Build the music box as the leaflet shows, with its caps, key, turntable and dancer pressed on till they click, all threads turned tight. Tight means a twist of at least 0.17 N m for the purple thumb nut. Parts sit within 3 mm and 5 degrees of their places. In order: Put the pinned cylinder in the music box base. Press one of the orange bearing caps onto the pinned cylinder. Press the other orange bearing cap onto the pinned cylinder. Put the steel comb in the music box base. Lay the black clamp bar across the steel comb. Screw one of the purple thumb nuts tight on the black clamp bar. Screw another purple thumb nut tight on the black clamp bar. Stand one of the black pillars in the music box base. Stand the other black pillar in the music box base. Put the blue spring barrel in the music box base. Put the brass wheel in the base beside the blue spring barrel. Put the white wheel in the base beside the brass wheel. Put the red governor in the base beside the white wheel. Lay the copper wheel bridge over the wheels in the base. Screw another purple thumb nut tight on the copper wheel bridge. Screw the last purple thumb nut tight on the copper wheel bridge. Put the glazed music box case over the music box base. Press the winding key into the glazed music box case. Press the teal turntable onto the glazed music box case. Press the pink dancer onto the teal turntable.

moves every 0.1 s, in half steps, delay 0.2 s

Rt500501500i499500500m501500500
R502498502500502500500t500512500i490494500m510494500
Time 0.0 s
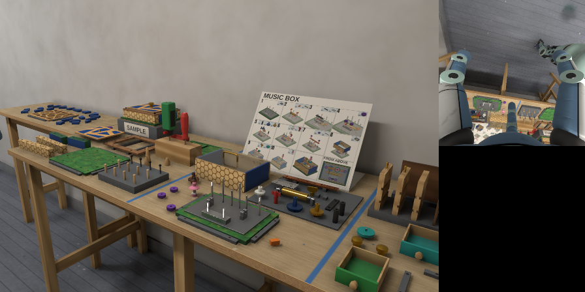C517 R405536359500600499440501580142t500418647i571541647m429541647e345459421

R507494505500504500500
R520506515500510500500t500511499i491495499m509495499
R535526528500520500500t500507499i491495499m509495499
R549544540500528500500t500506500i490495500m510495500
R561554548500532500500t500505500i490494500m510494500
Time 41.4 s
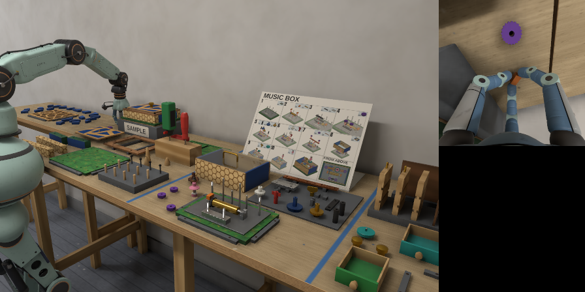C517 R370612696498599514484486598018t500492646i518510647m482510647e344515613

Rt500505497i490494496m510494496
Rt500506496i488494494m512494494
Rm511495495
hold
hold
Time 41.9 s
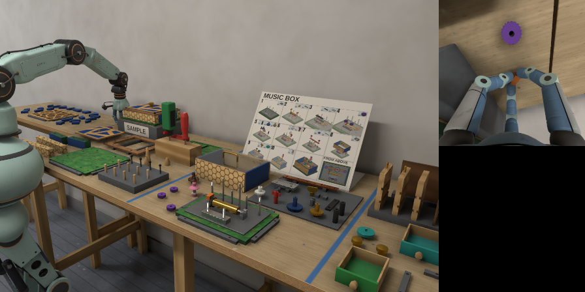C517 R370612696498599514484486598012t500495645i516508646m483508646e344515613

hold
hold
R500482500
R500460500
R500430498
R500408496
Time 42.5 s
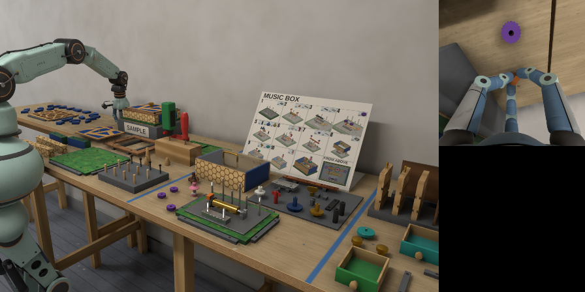C517 R370609696498599514484486598012t500495645i516508646m483508646e344514612

R504396486
R509400473
R518406454498498500500
R522420436
R526442419496498500500
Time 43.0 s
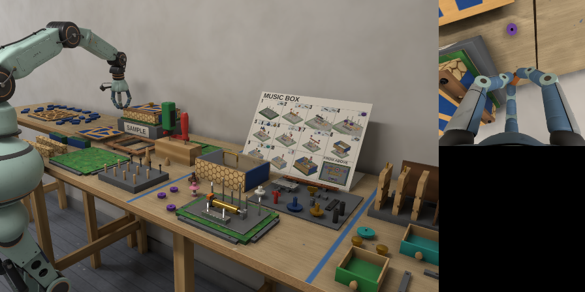C517 R372582690499599514484486598012t500495645i516508646m483508646e343494604

R532462407494496499500
R534482401
R534492399496496500500
R534498399
R534500399496498500500
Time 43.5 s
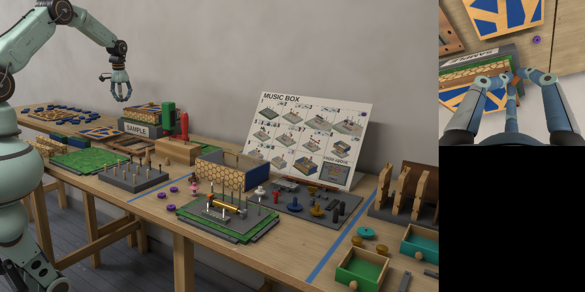C517 R379573668499599512481489598012t500495645i516508646m483508646e344477592

R535500397494498499500
R535500397494496499500
R534500399496496500500
R534500401496498500500t500504498i489497495m511497495
R534500399496498500500
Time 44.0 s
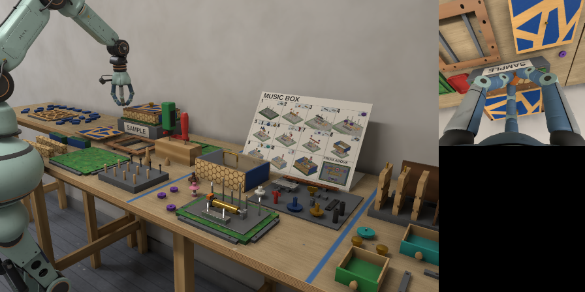C517 R389573641499600509478491597012t500495645i516508646m483508646e347465577

R534500399496496500500
R534500399496496500500
R534500399494498499500i489496495
R534500401494498499500
R534500399496496500500
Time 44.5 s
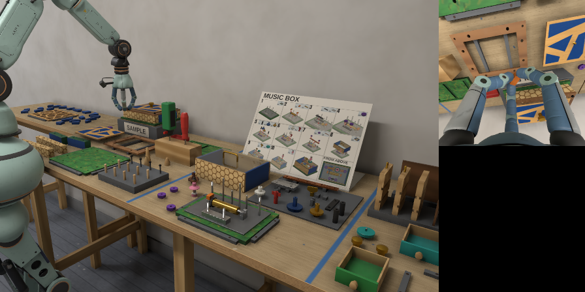C517 R399573610500600506475494597012t500495645i516508646m483508646e348457561

R535500397496496498500
R534500399
R534500401496498500500
R534500401496496500500
R534504403496496500500
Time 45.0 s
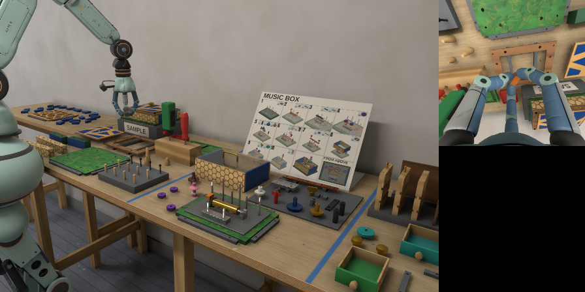C517 R408573586500600504473496596012t500495645i516508646m483508646e349454552

R531510411494498499500
R525520428
R516530448496498500500
R510546465m512497495
R509556477
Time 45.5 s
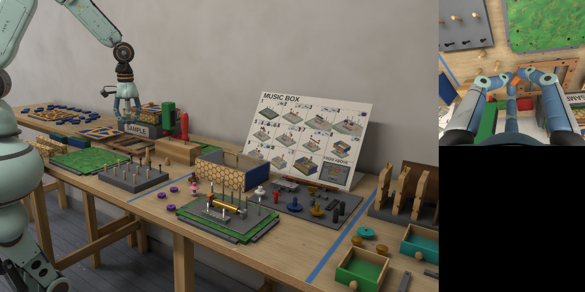C517 R416576562500600501471499596012t500495645i516508646m483508646e354454544

R506548487
R501534494
R498516498
R500504500
hold
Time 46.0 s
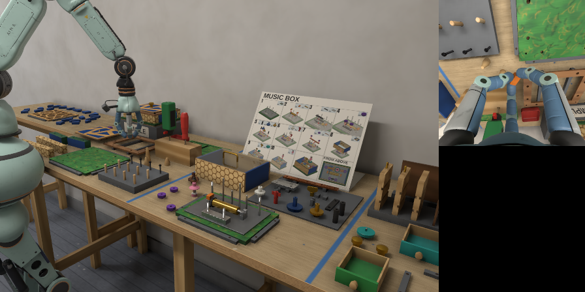C517 R417588558500600500470500595012t500495645i516508646m483509646e362459545

hold
Ri488497495
B500498500
B500494500
B500490500
B500487500
B500485500
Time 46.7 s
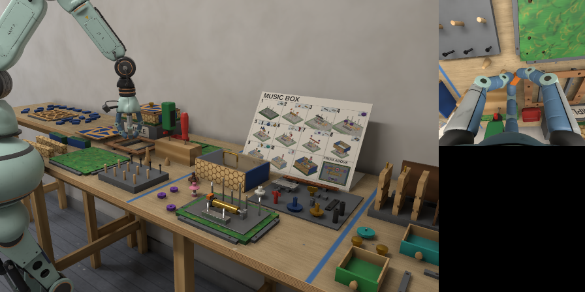C517 R418587557501600500470501595012t500495645i516508646m483509646e363459544

B500482500
B500479500
B500477500
B500474499
B500472499
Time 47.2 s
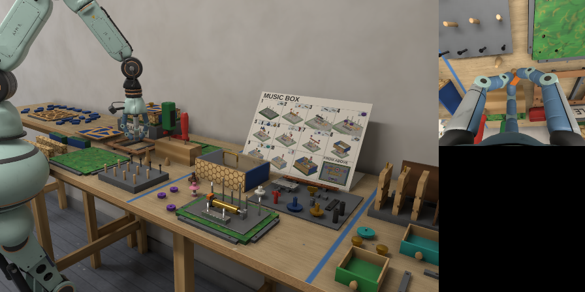C517 R426588551501600500470500595012t500495645i516508646m483509646e370459539

B500470500
B500468500
B500466500
B500464500
B501463500
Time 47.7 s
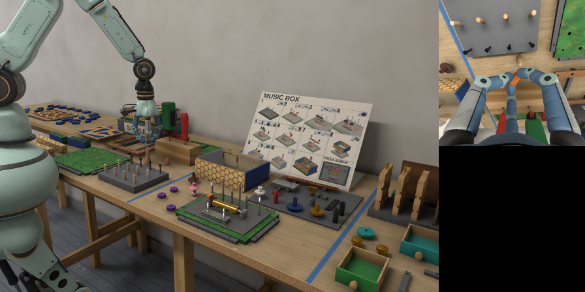C517 R439588541501600500470500595012t500495645i516508646m483509646e382459530

B501462499
B500461499
B500461499
B500460500
B500460500
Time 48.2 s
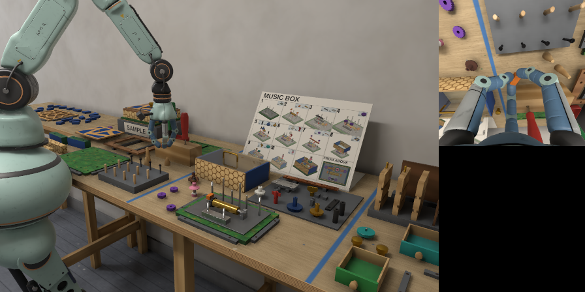C517 R455588529501600500470500595012t500495645i516508646m483509646e398459518

B500460500
B500461500
B500461500
B500462499
B500463499
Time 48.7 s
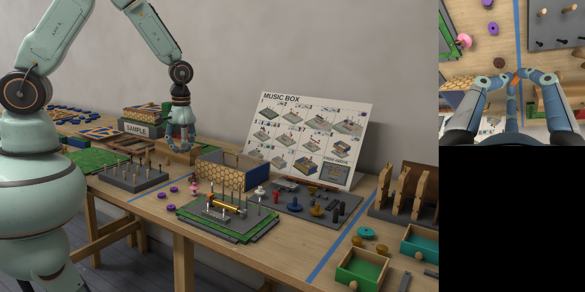C517 R473588516501600500470500595012t500495645i516508646m483509646e416459505

B500465500
Rt500503498 B500467500
B500469500
B500471499
B501473499
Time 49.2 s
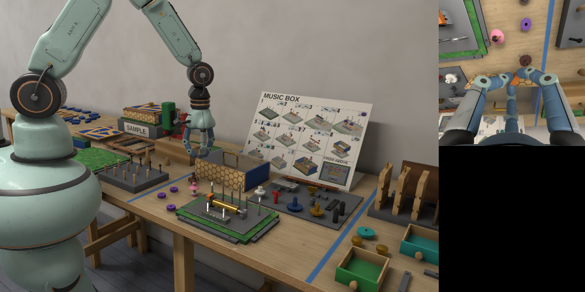C517 R488588505501600500470500596012t500495645i516508646m483508646e431459493

B501475500
B500477500
B500480500
B500483500
Rt500503499 B500486500
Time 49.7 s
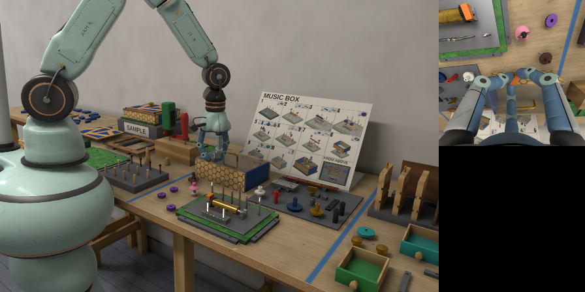C517 R500588496500600500471500596012t500495645i516508646m483508646e445459483

B500489500
B500492500
B500495500
hold
hold
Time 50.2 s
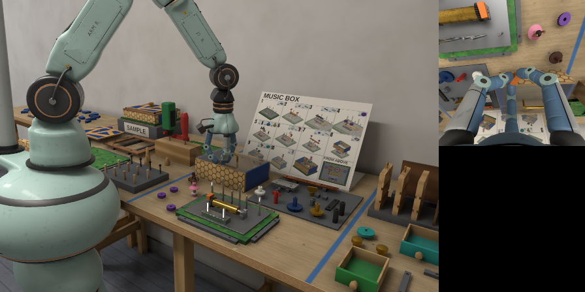C517 R504588493500600500471500596012t500495645i516508646m483508646e449459480

hold
R503492492500498500500
R507486479502492502500
R516488452504480502500
R525496427503470504500
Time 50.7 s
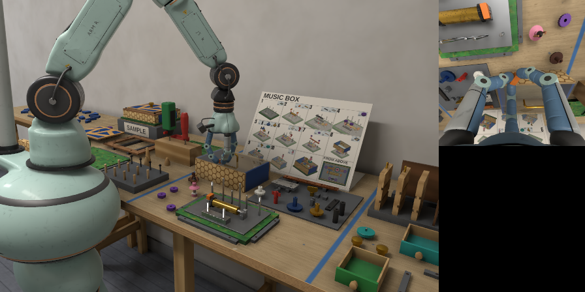C517 R505586491500600500469500595012t500495645i516508646m483508646e449459479

R534500407505464505500
R536502400505462505500
R535502397507460505500
R534502399507458505500
R531510411506460503500
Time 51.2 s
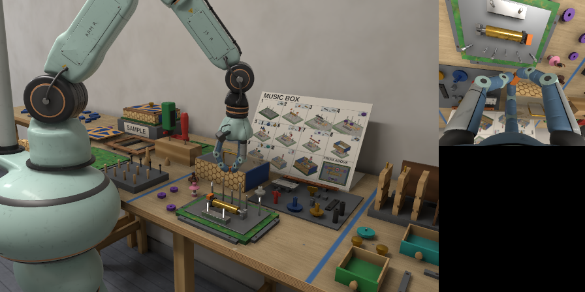C517 R512586469495600504443494582012t500495645i516508646m483508646e454460469

R525520427506464503500
R518528448504476502500
R512532467502488500500
R507540479500494500500
R504542486
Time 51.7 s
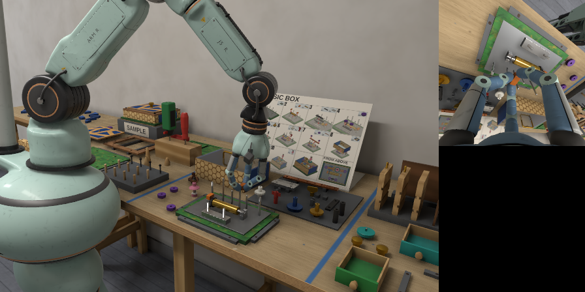C517 R519590449490599508422487561012t500495645i516508646m483508646e463467458

R503538492
R502530496
R500516498
R500504500
hold
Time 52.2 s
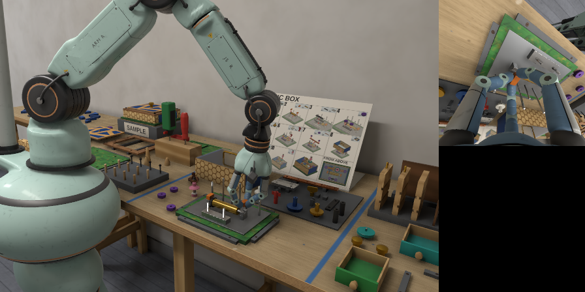C517 R520600447490599508421487560012t500495645i516508646m483508646e469473455

hold
hold
R500504500504502502500
R502508498505504507500
R502510496507504511500
R502510496507504511500
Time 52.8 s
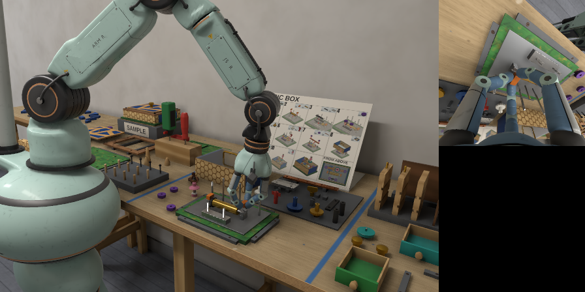C517 R520600447490599509421486560012t500495645i516508646m483508646e469474455

R500510498505502507500
R500508500
hold
hold
hold
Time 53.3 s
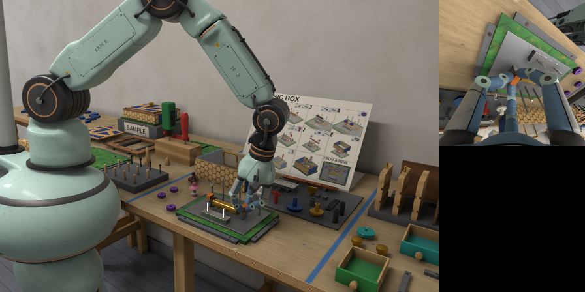C517 R520603446483598514424478561012t500495645i516509646m483509646e473479452

Rt500502499i494498497m506498497
Rt500499500i499500500m501500500
Rt500498500i502501500m498501500
Rt500496500i503502500m497502500
Rt500486501i507504500m493504500
Rt500486501i507504500m493505500
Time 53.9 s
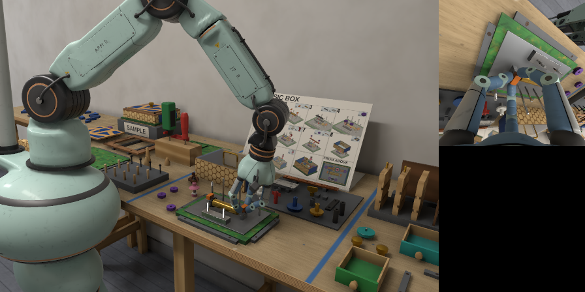C517 R520603446483598514424478561016t500494645i518509646m482509646e473479452

Rt500488501i502502500m497503500
Ri497499500m502500500
R500496500m503499501
R500488500m503499501
R498482502498500498500m503499500
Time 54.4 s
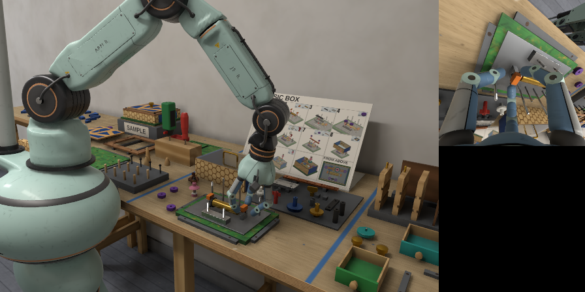C517 R520602446483598514424478561032t500478646i521512646m478512646e473478452

R496484503495500493500m502499500
R493488505490498487500
R489492509484496480500
R491492509485496478500
R493494507488498482500
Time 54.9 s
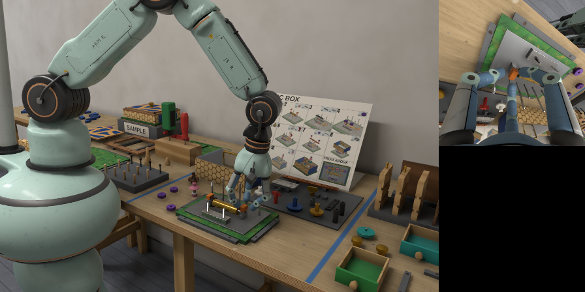C517 R519599447490599508422487561029t500478646i520511646m480511647e469474454

R496496503493498491500
hold
hold
hold
Rt500504500i496498500m504498500
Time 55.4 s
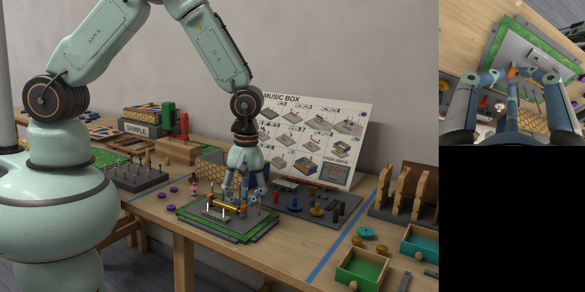C517 R518598448501600501420500560029t500478646i520511646m480511647e464468458

hold
Rt500504500i496498500m504498500
Rt500504500i496498500m504497500
Rt500504500i496498500m504497500
Rt500504500i496498500m504497500
Rt500504500i496498500m505498500
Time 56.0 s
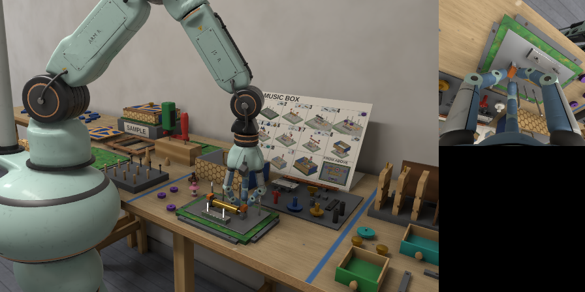C517 R518598448500600501420500560020t500482646i516509646m485509647e464468458

Rt500504500i496498500m505498500
Rt500504500i496497500m505498500
Rt500504500i496497500m505497500
Rt500504500i496497500m505497500
Rt500504500i495498500
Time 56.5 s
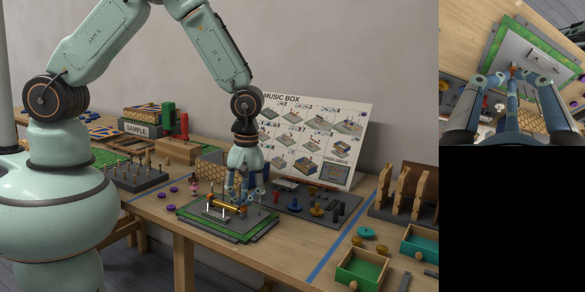C517 R518598448500600501420500560006t500489646i510506647m491505647e464468458

R500504500t500505500i495498500m503498499
R500512500t500505497i492496495m508495495
R500518500t500504498i494496496m508495496
R500520500t500504497i494496496
R500526500t500505498
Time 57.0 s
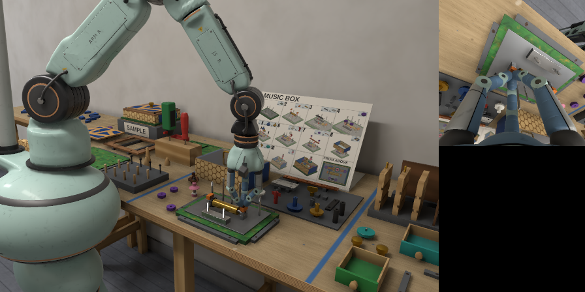C517 R518599448500600501420500560000t500492647i506504648m494504648e464469458

R500532500m506497497
R500536500t500505498i494498498
Rt500505498
Rt500521487i475487482m525487481
Rt500536472i460479458m540478457
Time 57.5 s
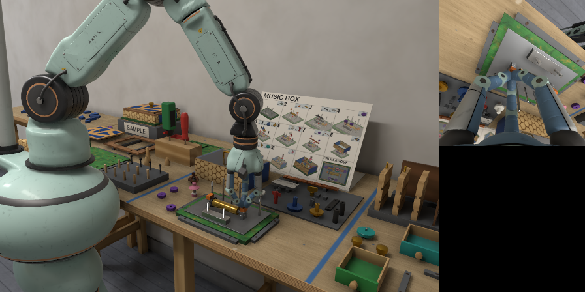C517 R518600448501600500420501560000t500492647i507502646m495502646e465469458

Rt500542460i455476439m545475438
Rm545474439
Ri456476441
R498522500t500534470i460478452m541476451
R498506500t500508491i482490483m519489482
R500478500t500472502i516510502m486508501
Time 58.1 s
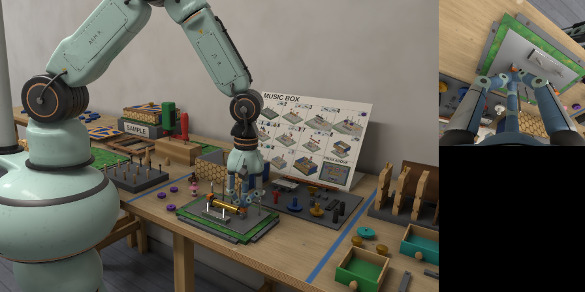C517 R519600448501600500420501560000t500494645i505502644m496503644e465470458

R502440502t500450502i546528502m453527502
R507424511498506500500
R513440522496516500500t500470499i534521501
R526466537496534503500
R538488553493556505500
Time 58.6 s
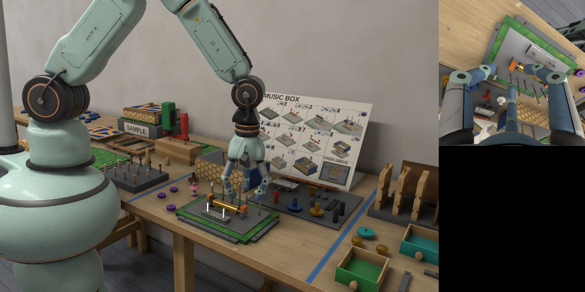C517 R519590449501600500421500561072t500452648i537521648m464520648e460465459

R548500566489570505500
R551508575487574504500m499501500
R551512577486574502500
R553514579484576500500
R553512577484576498500
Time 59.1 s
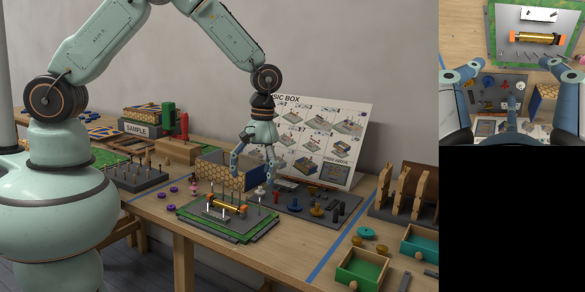C517 R529586464495600493461504592101t500441646i551529647m449529647e464469468

R555512577484574496500
R553512577482572496500
R548512570482566496500
R539512557487556494500
R527510542491542495500
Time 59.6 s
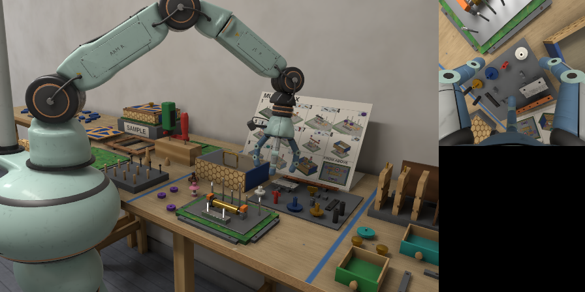C517 R544589487488598482534521592102t500441646i551529647m449529647e478490483

R517510524495526495500
R510514513496512498500
R505512505
hold
hold
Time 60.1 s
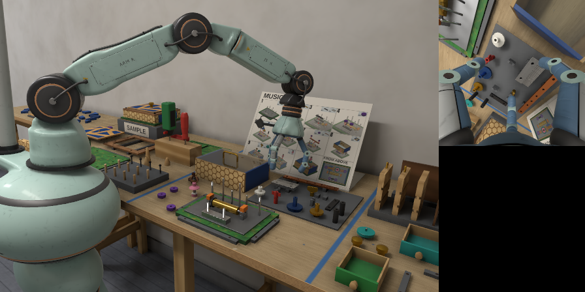C517 R550592495485597479558525577102t500441646i551529647m449529647e482498487

hold
hold
hold
R500512500
R500528502
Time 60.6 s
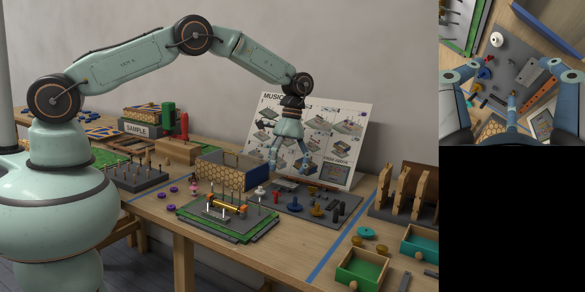C517 R550593495485597479558525577102t500441646i551529647m449529647e482499487

R500544502
R500550502
R500546500502498498500
R500534500
R500524500
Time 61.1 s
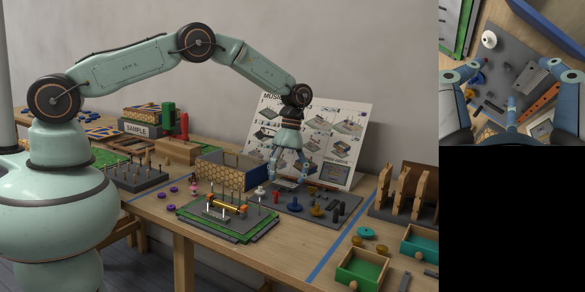C517 R550604495486597480558525578102t500441646i551529647m449529647e484504488

R500518500
R500512500
R500504500
hold
hold
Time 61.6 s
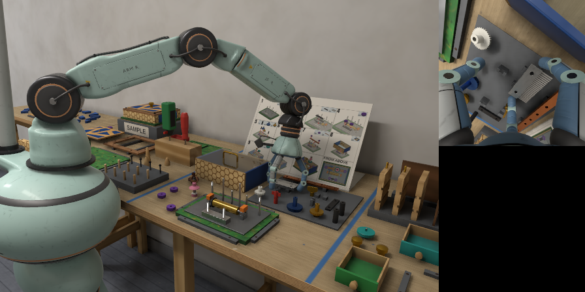C517 R550608495486597480558524578102t500441646i551529647m449529647e485506488

Rt500506500i495497500m505497500
Rt500502500i499499500m502499500
Rt500506500i493496500m508496500
Rt500502500i496498500m504498500
Rm504498500
Rt500501500i501501500m499500500
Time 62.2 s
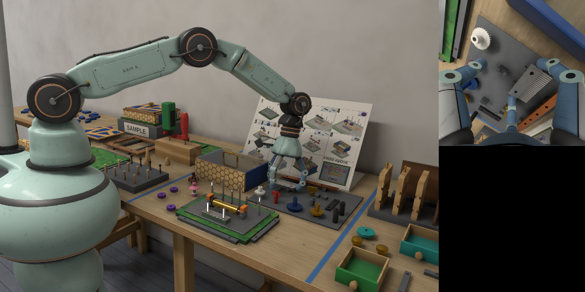C517 R550608495486597480558524578092t500446646i547527647m453527647e485506488

Rt500503500
Rt500504500m500501500
Rt500502500i497499500m503499500
Rt500506500i490494500m510495500
Rt500510499i483490498m517491498
Rt500512498i481490497m519490497
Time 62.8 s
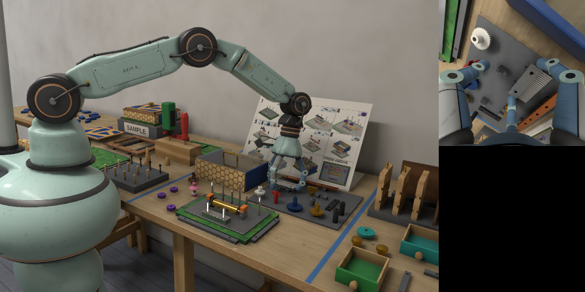C517 R550608495486597480558524578090t500450646i548527647m453527647e485506488

hold
Rt500493501i495502500m504502500
hold
Ri494503500
Ri492502500m507503500
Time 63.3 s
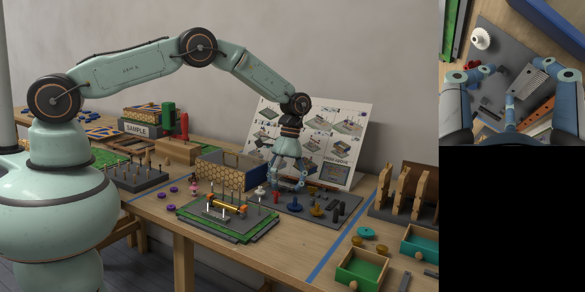C517 R550608495486597480558524578080t500457646i546522646m454521646e485506488

Ri492502500m508502500
Ri491501500m509502500
Ri490500499
Rm510499499
Ri489498499m511499499
